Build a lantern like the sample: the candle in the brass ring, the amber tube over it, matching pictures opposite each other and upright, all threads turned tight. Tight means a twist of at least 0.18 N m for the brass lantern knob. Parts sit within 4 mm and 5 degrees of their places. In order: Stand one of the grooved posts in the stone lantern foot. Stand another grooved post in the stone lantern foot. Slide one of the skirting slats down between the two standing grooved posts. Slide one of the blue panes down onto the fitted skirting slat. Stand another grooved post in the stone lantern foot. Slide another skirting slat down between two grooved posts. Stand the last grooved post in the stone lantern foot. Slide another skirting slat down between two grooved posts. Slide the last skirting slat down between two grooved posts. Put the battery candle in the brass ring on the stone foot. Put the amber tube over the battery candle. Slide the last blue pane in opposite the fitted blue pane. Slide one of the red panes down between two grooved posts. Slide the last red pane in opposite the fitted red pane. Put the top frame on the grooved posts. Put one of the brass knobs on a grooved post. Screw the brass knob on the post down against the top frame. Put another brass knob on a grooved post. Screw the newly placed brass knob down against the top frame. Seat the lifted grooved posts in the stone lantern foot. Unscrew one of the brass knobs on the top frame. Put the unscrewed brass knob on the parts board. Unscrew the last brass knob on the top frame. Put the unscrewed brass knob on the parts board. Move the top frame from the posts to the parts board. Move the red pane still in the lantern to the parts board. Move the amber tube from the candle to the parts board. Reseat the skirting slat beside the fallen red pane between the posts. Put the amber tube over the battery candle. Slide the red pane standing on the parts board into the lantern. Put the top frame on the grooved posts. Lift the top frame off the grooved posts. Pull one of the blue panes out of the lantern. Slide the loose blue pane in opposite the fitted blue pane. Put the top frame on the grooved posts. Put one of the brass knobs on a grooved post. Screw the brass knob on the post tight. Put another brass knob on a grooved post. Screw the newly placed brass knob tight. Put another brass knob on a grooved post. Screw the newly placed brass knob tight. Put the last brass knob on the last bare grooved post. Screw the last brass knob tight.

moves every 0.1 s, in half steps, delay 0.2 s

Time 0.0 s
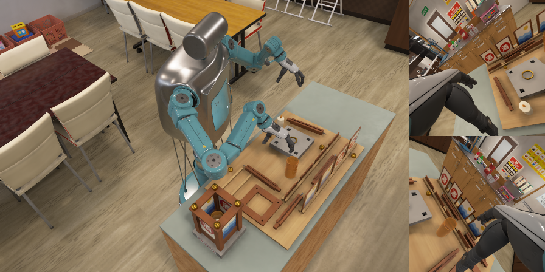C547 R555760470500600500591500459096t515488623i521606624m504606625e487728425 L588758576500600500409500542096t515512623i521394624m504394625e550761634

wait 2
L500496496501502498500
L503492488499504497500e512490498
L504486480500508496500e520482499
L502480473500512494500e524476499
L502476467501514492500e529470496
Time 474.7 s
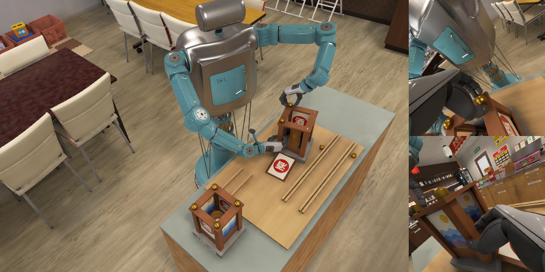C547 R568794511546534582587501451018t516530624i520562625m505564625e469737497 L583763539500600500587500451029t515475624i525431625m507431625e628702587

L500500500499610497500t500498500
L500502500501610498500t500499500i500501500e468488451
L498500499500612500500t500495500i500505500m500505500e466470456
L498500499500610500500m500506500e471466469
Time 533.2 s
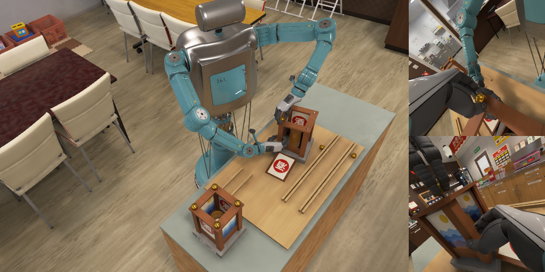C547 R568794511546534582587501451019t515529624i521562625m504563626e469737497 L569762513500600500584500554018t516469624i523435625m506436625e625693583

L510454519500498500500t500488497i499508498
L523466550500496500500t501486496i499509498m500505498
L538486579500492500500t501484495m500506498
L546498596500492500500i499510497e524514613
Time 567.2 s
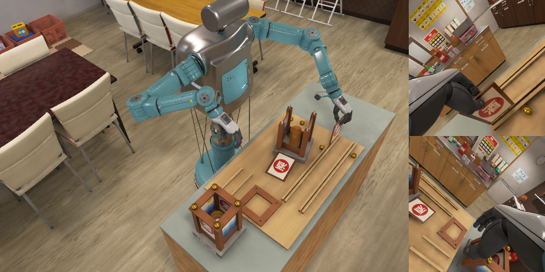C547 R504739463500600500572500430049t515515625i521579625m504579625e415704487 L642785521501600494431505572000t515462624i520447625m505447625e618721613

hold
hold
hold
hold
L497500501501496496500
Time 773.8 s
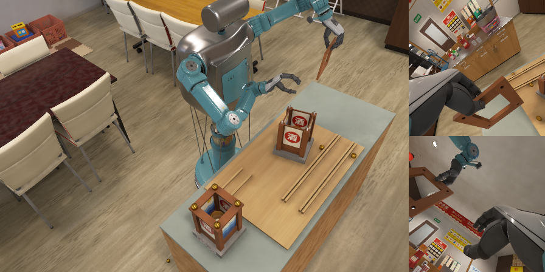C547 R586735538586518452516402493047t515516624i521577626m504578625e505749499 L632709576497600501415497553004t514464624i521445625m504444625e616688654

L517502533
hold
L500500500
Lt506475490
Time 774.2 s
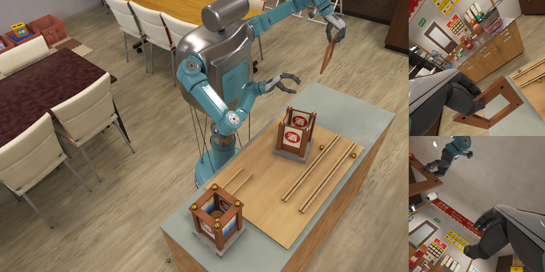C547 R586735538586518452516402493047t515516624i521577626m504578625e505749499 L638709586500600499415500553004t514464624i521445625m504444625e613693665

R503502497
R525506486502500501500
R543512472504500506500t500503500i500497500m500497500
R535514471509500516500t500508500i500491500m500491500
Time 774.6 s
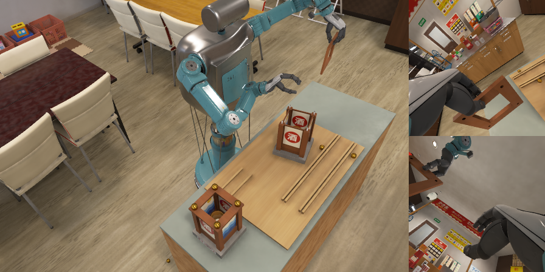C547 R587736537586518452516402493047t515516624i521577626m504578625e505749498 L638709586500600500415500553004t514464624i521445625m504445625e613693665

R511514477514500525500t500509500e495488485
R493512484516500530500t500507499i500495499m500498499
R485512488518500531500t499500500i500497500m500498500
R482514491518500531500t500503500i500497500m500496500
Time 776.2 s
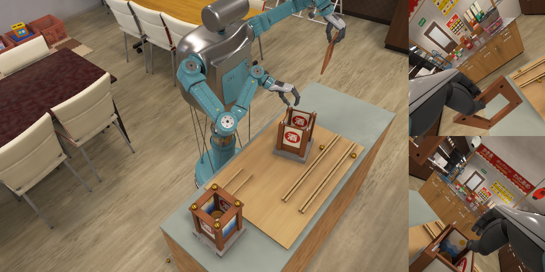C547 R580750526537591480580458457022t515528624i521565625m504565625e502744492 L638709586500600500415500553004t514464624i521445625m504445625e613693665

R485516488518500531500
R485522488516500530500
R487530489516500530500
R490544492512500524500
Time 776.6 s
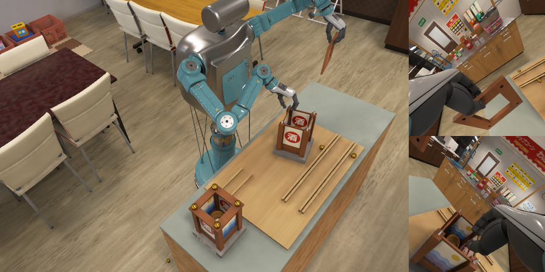C547 R577754524515599492586483452023t515528624i521565625m504565625e502742491 L638709586500600500415500553004t514464624i521445625m504445625e613693665

R495550496508500514500
R496536499
hold
R500500500500500500500
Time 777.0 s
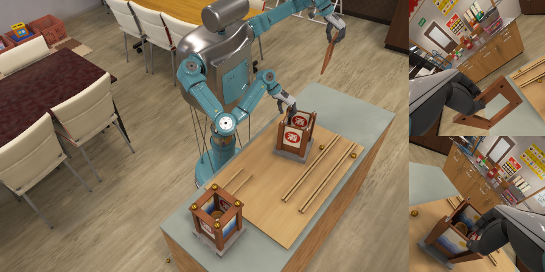C547 R574764523500600500587500451023t515528624i521565625m504565625e501744492 L638709586500600500415500553004t514464624i521445625m504445625e613693665

hold
hold
R500500500
Lt507474489
hold
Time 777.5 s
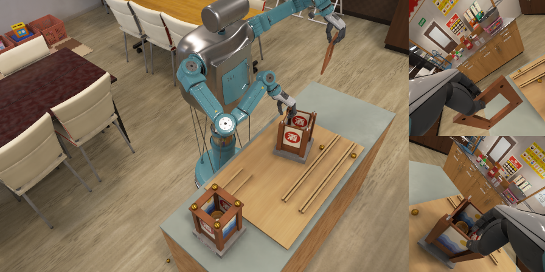C547 R574764523500600500587500451023t515528624i521565625m504565625e500745492 L638709586500600500415500553004t514464624i521445625m504445625e613693665

hold
R500512500
R502524501
R502530501
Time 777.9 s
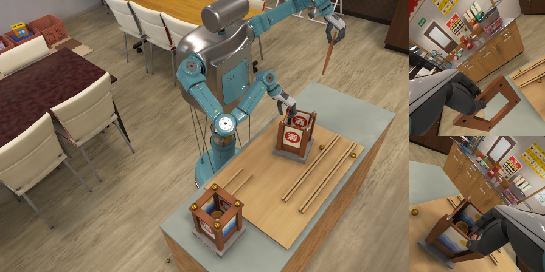C547 R574764523500600500587500451023t515528624i521565625m504565625e500745492 L638709586500600500415500553004t516464624i521445626m504446625e613693665

R500528500
R498526499
R498524499 Lt504474489i499518492m501508496
R500514500
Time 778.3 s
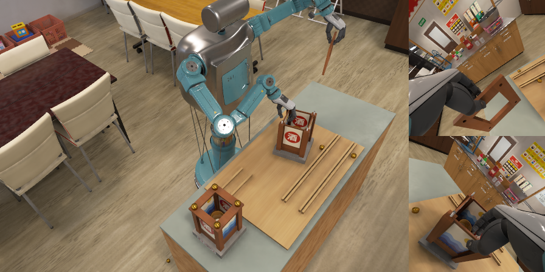C547 R574770523500600500587500451023t515528624i521565625m504565625e499747493 L638709586500600500415500553004t516464624i521445626m504446625e613693665

hold
Li495515493
R500500500t500502500i500497500m500498500
Rt500505500i500495500m500495500
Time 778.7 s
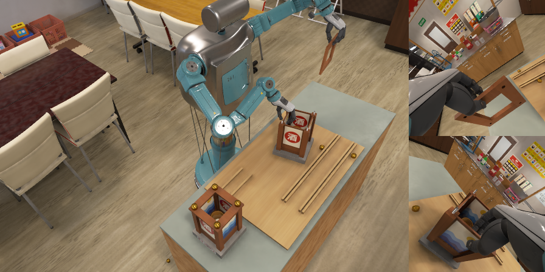C547 R574773523500600500587500451023t515528624i521565625m504565625e497749493 L638709586500600500415500553004t516464624i526446625m504444626e613693665

Ri500495500
Rt500504500i500495500m500495500 Li498518492m500509495
Rt500504500i500495500m500495500
Ri500494500m500495500
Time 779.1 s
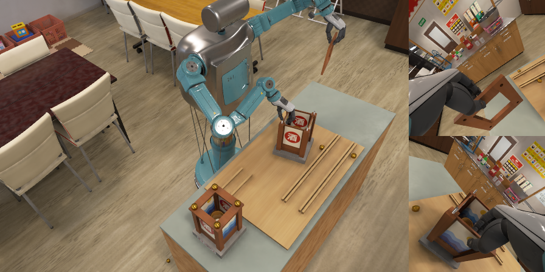C547 R574773523500600500587500451014t515532624i521561626m504561625e497749493 L638709586500600500415500553004t516464624i521445626m504445625e613693665

Rt500504500i500494500m500495500
Rt500504500i500494500m500495500
Rt500504500m500495500
Rt500503499i500496498m500499499
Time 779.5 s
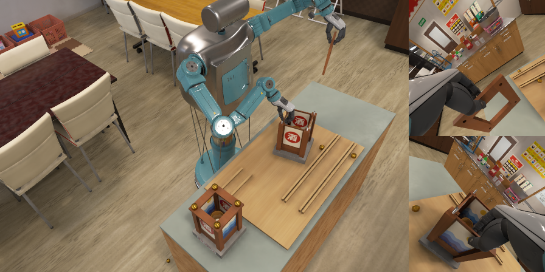C547 R574773523500600500587500451004t515536624i521555626m504555625e497749493 L638709586500600500415500553004t516464624i520445626m503446625e613693665

Rt501510496i500493496m500498498 Lm501507497
Rt502517493i499489495m501497497
Rt502518493i499489495m501495497
Ri499488495
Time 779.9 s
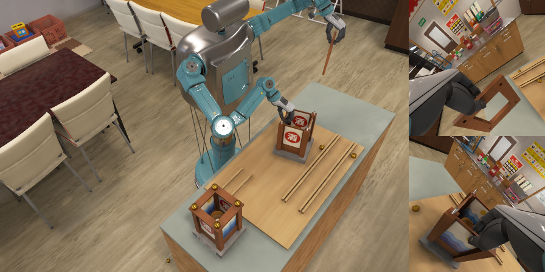C547 R574773523500600500587500451001t516537624i521553625m504554625e497749493 L638709586500600500415500553004t516464624i520445626m504446625e613693665

Rt501516494m500495498
hold
Lt503475490
R500498500
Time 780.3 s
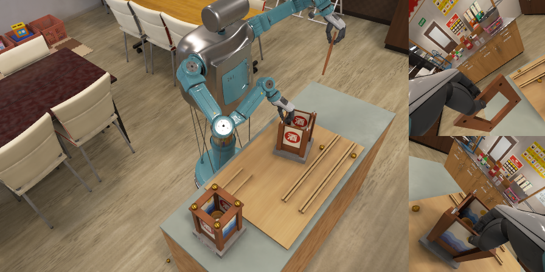C547 R574773523500600500587500451000t516538624i522552625m504553625e497749493 L638709586500600500415500553004t516464624i520445626m504446625e613693665

R500492500
R500480500
R500466500
R500454500
R500446500e520470493
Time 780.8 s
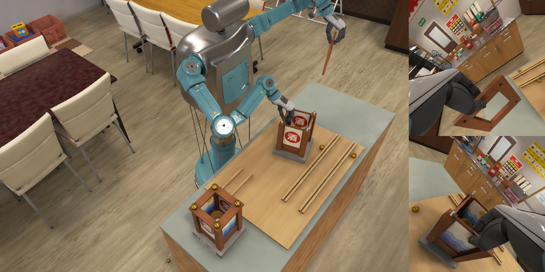C547 R574770523500600500587500451000t516538624i522552625m504553625e498748493 L638709586500600500415500553004t516464624i520445626m504445625e613693665

R500442500
R500440500e523460492
R500440500e519446484 Lt502475489
R500440500e516430476
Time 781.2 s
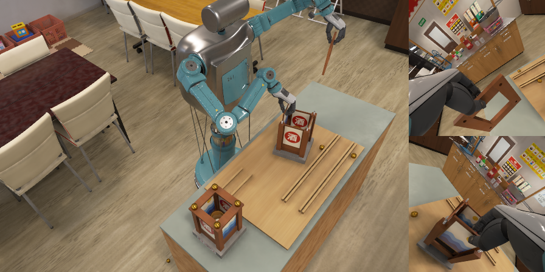C547 R574758523500600500587500451000t516538624i522552625m504553625e502743492 L638709586500600500415500553004t516464624i520445626m504445625e613693665

R500442500e514424475
R500442500e511422478 Le497494501
R500442500502500501500e505418481
R500442500e503424486
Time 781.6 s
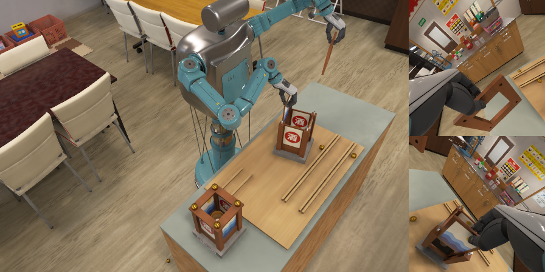C547 R574746523500600500587500451000t516538624i522552625m504554625e506729487 L638709586500600500415500553004t515464624i520445626m504445625e613693665

R500448500t502516494e503438493
R500466500e501464496
hold
hold
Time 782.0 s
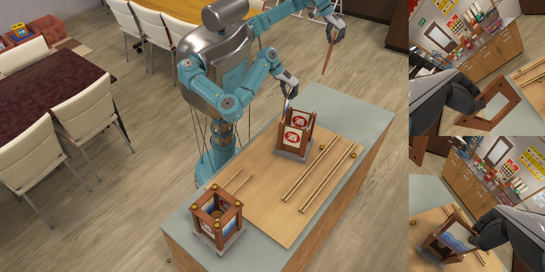C547 R574734523500600500587500451000t516538624i522552625m504554625e507714484 L638709586500600500415500553004t515464624i520445626m504445625e613692665

hold
Lt501475490
hold
hold
R500474500e497464497 L483508495500486500500t501478491i500516493
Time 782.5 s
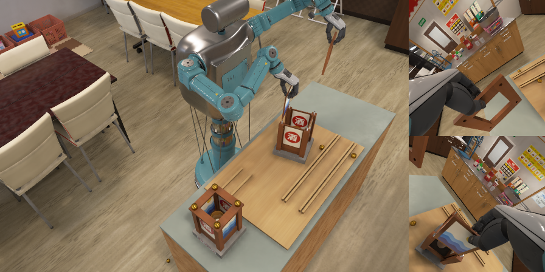C547 R574734523500600500587500451000t516538624i522552625m504554625e507712484 L638709586500600500415500553004t515464624i520445626m504445625e613692665

R497448497e493430495 L464518492500472500500t501480492i500515494m501506497
R486438486500506500500t503515495e480418490 L456522491500466500500t501481493i500514494
R472446474500512500500i498489496e465420486 L461522491500468500500t501482494i499513495
R452464453500522500500e441432475 L477514493502482501500t501483494i499512495
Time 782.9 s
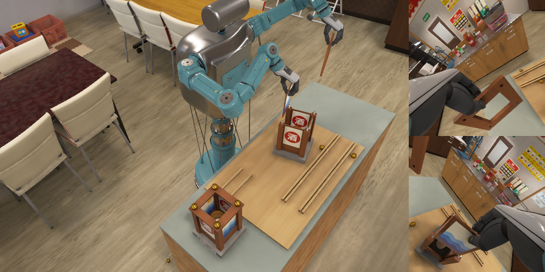C547 R574729523500600500587500451000t516538624i522552625m504554625e506705484 L634711585500600500411500545005t515464624i521445626m504445625e613691664

R432480437500530500500e420448469 L493504497502494501500t501483494m500506497
R425490428500532500500i498489495e415462471 L498498499
R423492427500534500500e414468477 Lt501484494
R423492427499534502500e411472480
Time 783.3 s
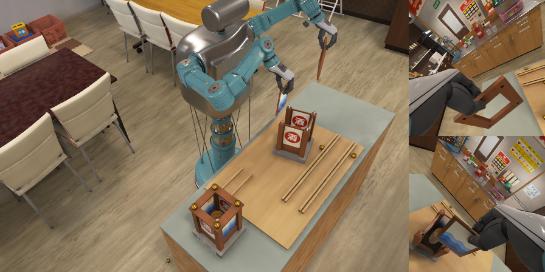C547 R565721514500600500579500439000t516538624i522552626m504553625e494691479 L629714584500600500405500531005t514464624i521445626m504444625e614690661

R425492428499534502500e419490483 Li500511496
R425492428499532502500e418490489 L500500500
R425492428499532502500e416488495 Lt502484495i500510496
R425492428500534500500e417496498
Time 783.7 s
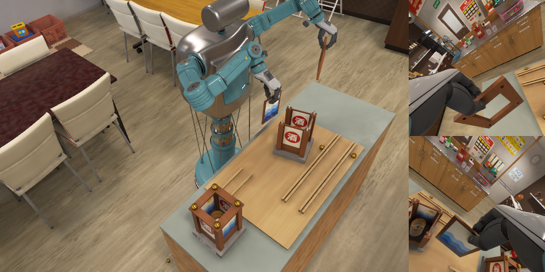C547 R548719498500600500562500421000t516538624i521552625m504553625e475686474 L629714584500600500405500531005t514465624i521445625m504445625e614690661

R426494430500534500500
R434494438499528502500
R447494449499524502500
R469496470
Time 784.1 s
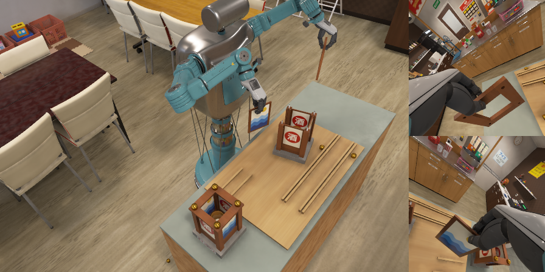C547 R532717483501600500541500409000t516538624i521552625m504553625e458686473 L629714584500600500405500531005t514465624i522446625m504444625e614690661

hold
hold
hold
hold
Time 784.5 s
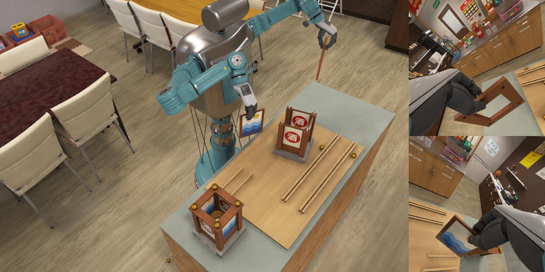C547 R525717476500600500531500405000t516538624i521552625m504553625e451688474 L629714584500600500405500531005t514465624i522446625m504444625e614690661

R500500500500502500500
Lt503483494i498509496 B500497499
Rt501514494m500496498 B499492496
B499486493
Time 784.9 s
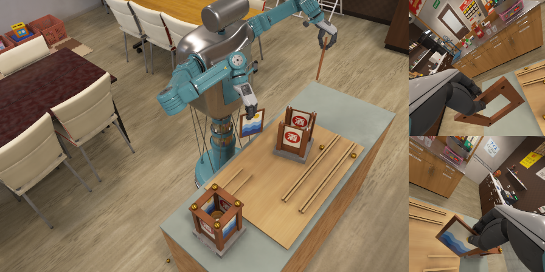C547 R525717476500600500530500405000t516538624i521552625m504553625e452688474 L629714584500600500405500531005t514465624i522446625m504444625e614690660

B498479490
B498473487
B497469485
B497464483
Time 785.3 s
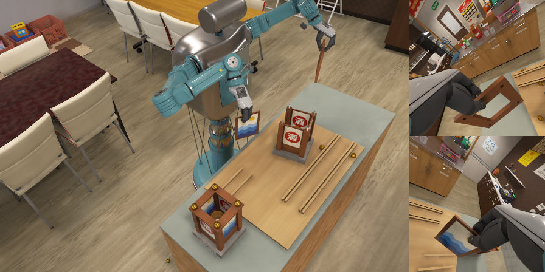C547 R518717472500600500528500404000t516538623i521552625m504553625e445688471 L624714578500600500406500533005t515465624i521445625m504444625e611690654

B496458480
B495454477
B495450475
B495445474
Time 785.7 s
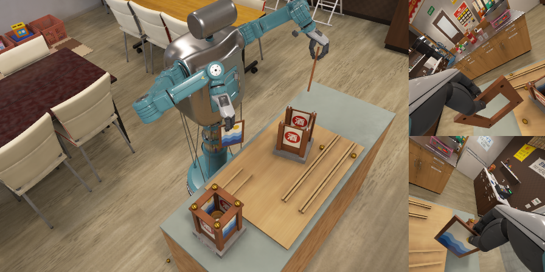C547 R500717460500600500523500403000t516538623i521552625m504553625e426688463 L611714561499600500407499538005t515465624i521445625m504444625e602690638

B494441472
B494438470
B493436468
B493434467
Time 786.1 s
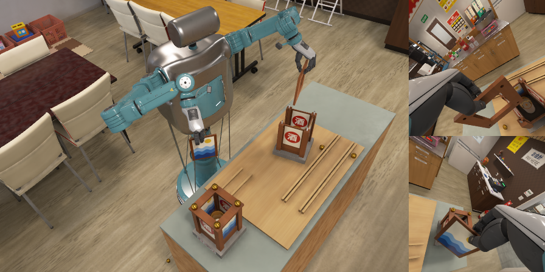C547 R470717445500600500515500401000t516538623i521552625m504553625e397688454 L589714536500600500411499545005t515465624i521445625m504444625e586690614

B493431467
B492429466
B492429465
B492428465
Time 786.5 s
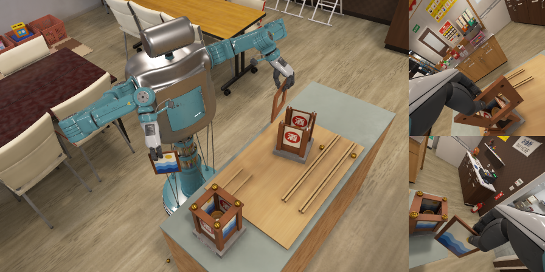C547 R437717432500600500506500400000t516538623i521552625m504553625e360688446 L564714512500600500415500553005t515465624i521445625m504444625e565690586

B492428465
B492428465
B493429466
B493431466
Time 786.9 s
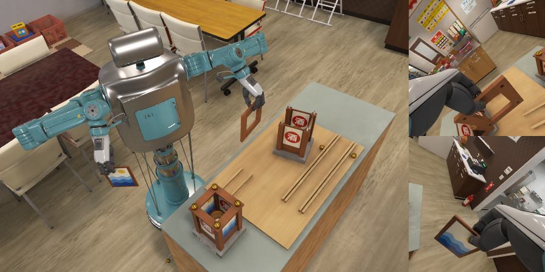C547 R389717418500600500494500400000t516538623i521552625m504553625e320688441 L525714482500600500422499563005t515465624i521445625m504444625e538690559

B493433467
B493435468
B493437470
B494441471
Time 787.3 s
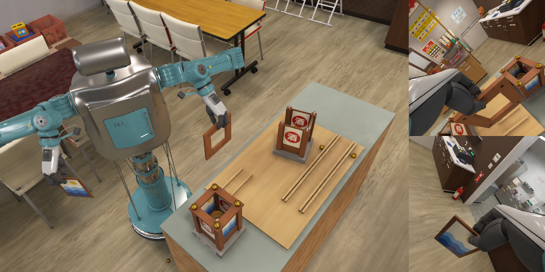C547 R347717410500600500484500401000t516538623i521552625m504553625e280688441 L488714460500600501429500571005t515465624i521445625m504444625e510690535

B494444473
B495448475
B495452477
B496457479
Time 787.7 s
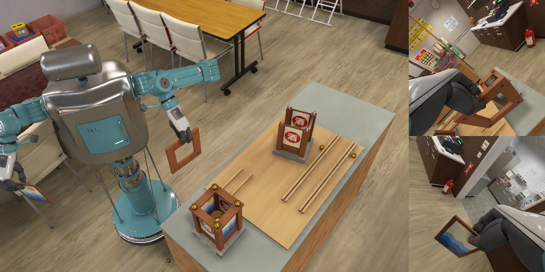C547 R310717408500600500475500403000t516538623i521552625m504553625e246688445 L455714444500600501436500577005t515465624i521445625m504444625e483690517

B497462481
B497467484
B497473487
Lt504484494 B498478489
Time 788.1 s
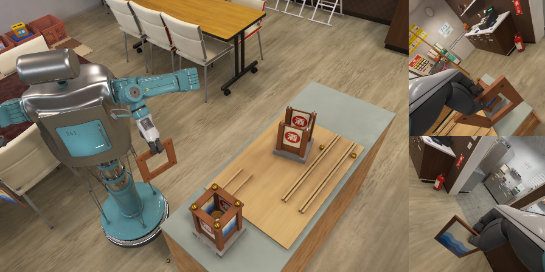C547 R282717408500600500469500405000t516538623i521552625m504553625e222688449 L430714435500600500441500581005t515465624i521445625m504444625e463690506

B499484492
B499489495
hold
hold
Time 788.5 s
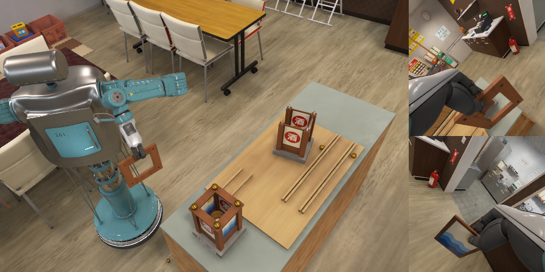C547 R268717409500600500465500406000t516538623i521552625m504553625e209688452 L416714431500600500444500583005t516464624i521444625m504445625e452690500

hold
hold
hold
Lt502484495i499511496m500505498
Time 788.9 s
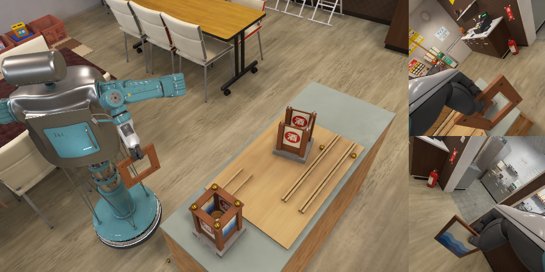C547 R267717409500600500465500406000t516538623i521552625m504553625e208688452 L416714431500600500444500583005t516464624i521444625m504445625e451690500

hold
hold
R497534507500502500500 L498536506500498500500
R492572516500504500500 L495574513
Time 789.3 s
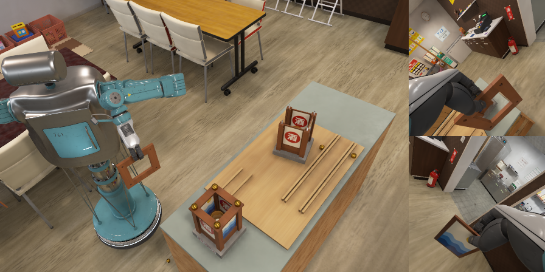C547 R267717409500600500465500406000t516538623i521552625m504553625e208688452 L415714430500600500444500583005t516464624i521444626m504445625e451690500

R488596521500506500500 L495598519500496500500
R487604523500508500500 L495604519
R487608523500508500500 L495608519500496500500
R489608523500508500500e487538510 L495610519500496500500
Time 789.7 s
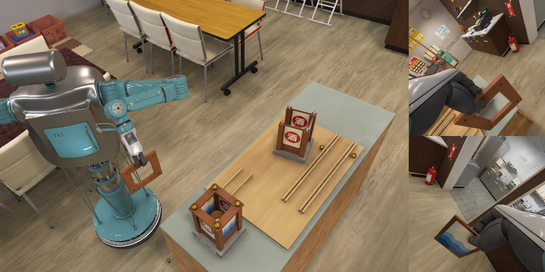C547 R265732412500600500462500408000t516538623i521552625m504553625e205693453 L415730433500600500442500582005t516464624i521444626m504445625e453695502

R489608523500508500500 L492610520500496500500
R487606523500508500500 L494608521500496500500t501484495
R487608523501508498500 L494608521500496500500e502526501
R487608523501506498500 L493608519500496500500e500528494
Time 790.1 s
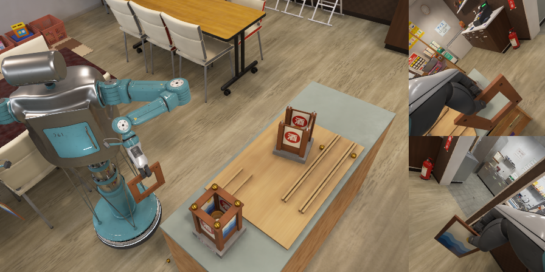C547 R263755417500600500456500410000t516538623i521552625m504553625e202702455 L413754437500600500440500580005t516464624i521444626m504445625e454703505

R488608525500506500500 L493608519499496502500e496532488
R488606525500508500500 L492610520500496500500e497534481
R490606526500508500500 L493608523500496500500e492538477
R490606526500508500500 L491608522500496500500e488542471
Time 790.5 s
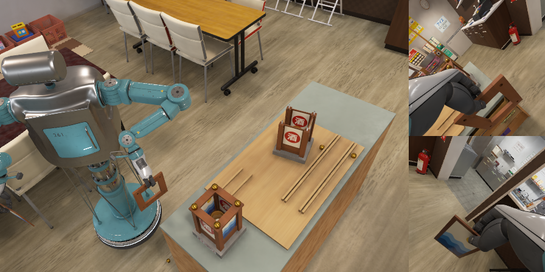C547 R260779422500600500452500412000t516538623i521552625m504553625e202712456 L412777442500600500437500578005t515464625i521444626m504445625e454710504

R491606529500508500500 L490608524500496500500e483542466
R491606529500506500500 L489606523500496500500
R491606529500506500500e521552495 L489606523500496500500
R491606529500508500500e526554495 L488606525500496500500
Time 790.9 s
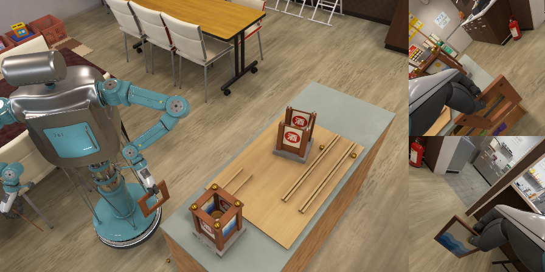C547 R258801428500600501447500415000t516538623i521552625m504553625e204723455 L410801447500600501435500576005t515464625i521444626m504445625e452718497

R493604529500508500500e529556498 L488606525500496500500
R492604531498506499500e531558504 L488606525500494500500
R492606531498506499500 L486608525
R493606529500508500500e528568522 L486608525497496501500
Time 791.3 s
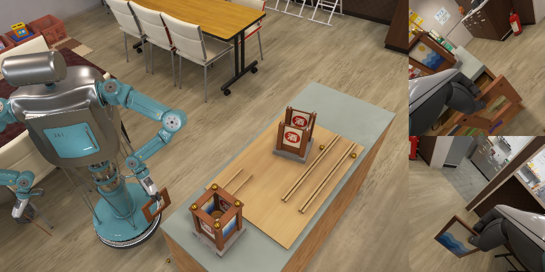C547 R256824434500600500442500418000t516538623i521552625m504553625e209735454 L407824452500600501433500574005t515464625i521444626m504445625e446730491

R493604529500508500500 L488606525497496501500e459576505
R490604531500508500500 L490606526500496500500
R491604529500508500500 L488606525500496500500
R493604529500508500500e538564541 L487602523500496500500
